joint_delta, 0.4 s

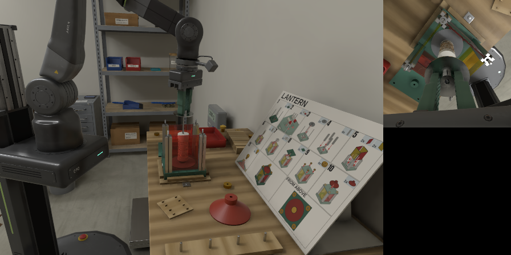R joints -14 26 91 2 66 33, 492 48 214, -6 2 -100, -35 -94 0, 19. Torso joints 479. Base. Camera 688 -660 406, -22 92 -32, 97 24 3

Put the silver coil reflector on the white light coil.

R501506505500489498490 B500500500
